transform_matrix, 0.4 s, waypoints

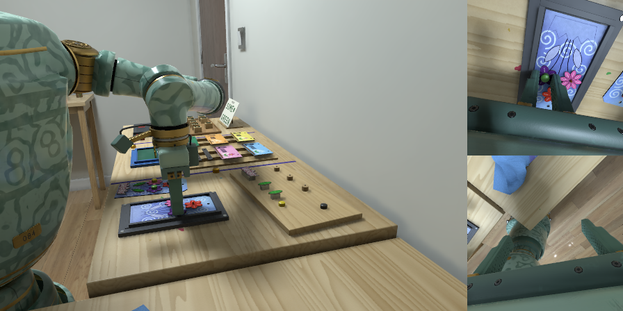R 385 -256 1025, 0 0 -100, 0 -100 0, 110. L 419 106 827, 0 -1 -100, -54 84 -1, 20. Base. Camera 702 -398 1103, -30 90 -31, 95 30 -3
right matrix: 1.000 0.001 -0.001 0.385 0.001 -1.000 0.000 -0.256 -0.001 0.000 -1.000 1.025; gripper: 0.110
left matrix: -0.843 -0.538 0.003 0.419 -0.538 0.843 -0.008 0.106 0.002 -0.008 -1.000 0.827; gripper: 0.020
base: 0.000 0.000 0.000

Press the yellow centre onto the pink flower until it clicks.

right matrix: 1.000 0.001 0.000 0.385 0.001 -1.000 -0.001 -0.256 0.000 0.001 -1.000 1.025
left matrix: -0.842 -0.539 0.004 0.419 -0.539 0.842 -0.008 0.106 0.001 -0.009 -1.000 0.830
